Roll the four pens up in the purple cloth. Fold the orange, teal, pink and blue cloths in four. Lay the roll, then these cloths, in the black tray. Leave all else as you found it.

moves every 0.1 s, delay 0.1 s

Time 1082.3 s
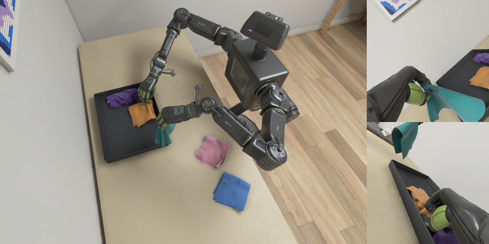C559 R447755441481590462460457419016t514532623i521563625m504563625r488564622l473566609e495694544 L478704374456590496589544509000t515458623i521442625m504443625r487449622l472446609e579689330

Rt502491501i500502500r500502500
R502499502t502492501
hold
R502499503
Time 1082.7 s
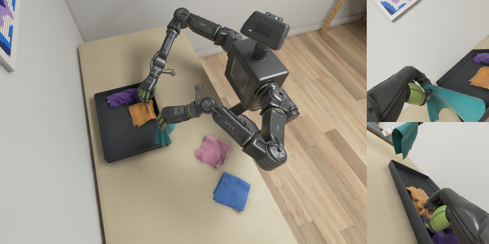C559 R447754441481591462460457419022t514528624i521565625m504566625r488566622l473568609e495694544 L478704374456590496589544509000t515458623i521442625m504443625r487449622l472446609e579689330

R503497504501500499500
R504495505t502495501
R504493505t502495501i500501500r500501500l499501500
R503492505501500499500
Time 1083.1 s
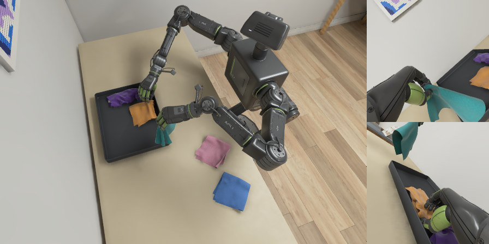C559 R448753442482591463460459418025t515525625i521565625m504566625r488566622l473568609e496690544 L478704374456590496589544509000t515458623i521442625m504443625r487449622l472446609e579689330

R503491504502500499500t502497501i500502500m500501500r500501500l500501500
R503490502502500499500i500501500l500501500
R503490503t499503499
R501491503501500500500t499504499
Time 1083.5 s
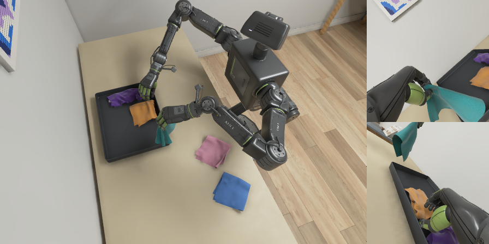C559 R449749444483592465459461417029t516523625i521567625m504566625r488567622l473569609e498677539 L478704374456590496589544509000t515458623i521442625m504443625r487449622l472446609e579689330

Rt499504499e501497500
Rt499502500
R500500501500501500500
hold
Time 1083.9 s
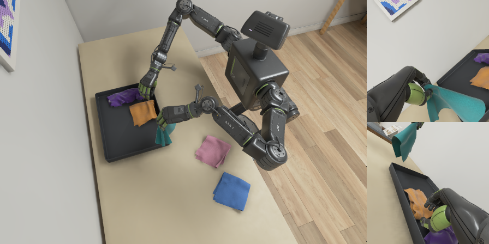C559 R449748444483592466459462417025t515526624i521567625m504567625r488567622l472569609e498677540 L478704374456590496589544509000t515458623i521442625m504443625r487449622l472446609e579689330

hold
R501498500
hold
R501497500t500498500i500502500m500502500r500502500l500502500
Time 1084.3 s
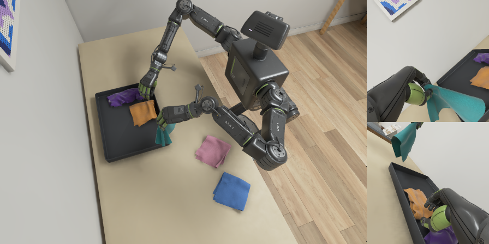C559 R449748444483592466459462417025t515527625i521567625m504567625r488567622l472569609e498677540 L478704374456590496589544509000t515458623i521442625m504443625r487449622l472446609e579689330

R502492501501500499500e503488494
R502486502503501499500e506480492
R502489502e505485495
Re502495498
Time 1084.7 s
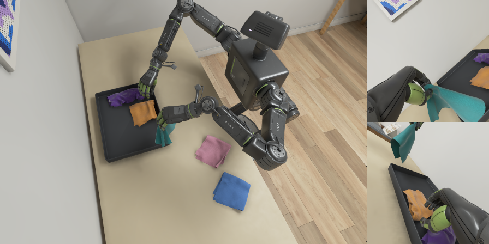C559 R449745445483593468458464417029t515525625i521569625m504568625r488569622l473571609e499673538 L478704374456590496589544509000t515458623i521442625m504443625r487449622l472446609e579689330

hold
R500499501
hold
Re499503502
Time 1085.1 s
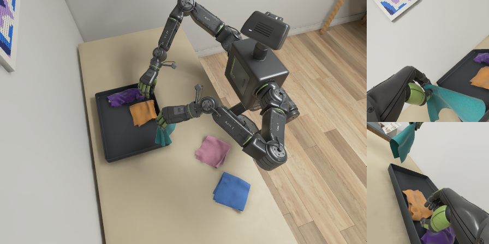C559 R449744445484593468458464417029t515525625i521569625m504568625r488569622l473571609e500671538 L478704374456590496589544509000t515458623i521442625m504443625r487449622l472446609e579689330

hold
hold
Re499503502
Re499504502
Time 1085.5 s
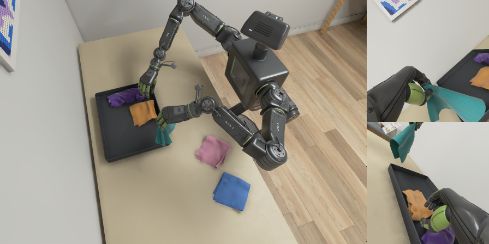C559 R449744445484593468458464417029t515525625i521569625m504568625r488569622l473571609e500672539 L478704374456590496589544509000t515458623i521442625m504443625r487449622l472446609e579689330

R501498500t500498500i500502500m500503500r500503500l500503500e499504504
R502492501501501499500e502497501
R502486502503501498500t500497500i500503500m500503500r500503500l500503500
R502483503504502498500
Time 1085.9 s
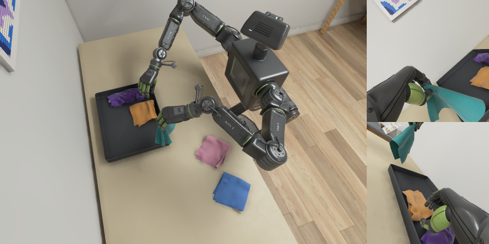C559 R449743445485594469457465416032t515523625i521570625m504571625r487572622l473574609e500672539 L478704374456590496589544509000t515458623i521442625m504443625r487449622l472446609e579689330

R501486502r500501500e505489498
R501493501501501499500e502497500
hold
hold
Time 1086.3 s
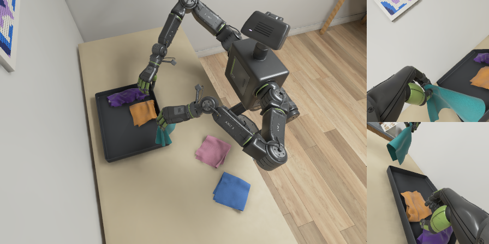C559 R450738446486595473455469416035t515522625i521572625m504572625r487573622l473574609e502667538 L478704374456590496589544509000t515458623i521442625m504443625r487449622l472446609e579689330

hold
hold
hold
hold
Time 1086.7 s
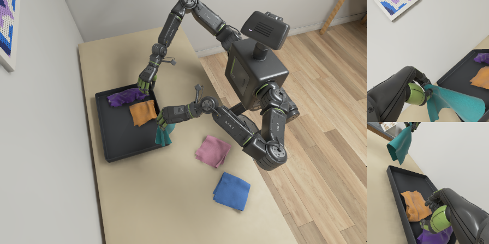C559 R449739446486595473455469416035t515522625i521572625m504572625r487573622l473574609e502667538 L478704374456590496589544509000t515458623i521442625m504443625r487449622l472446609e579689330

hold
hold
hold
hold
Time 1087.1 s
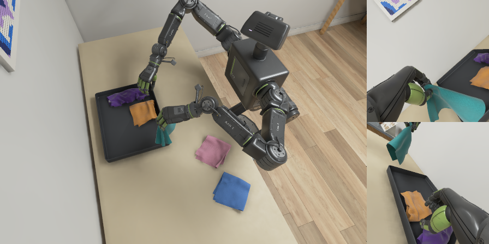C559 R449739446486595473455469416035t515522625i521572625m504572625r487573622l473574609e502667538 L478704374456590496589544509000t515458623i521442625m504443625r487449622l472446609e579689330

hold
hold
hold
hold
hold
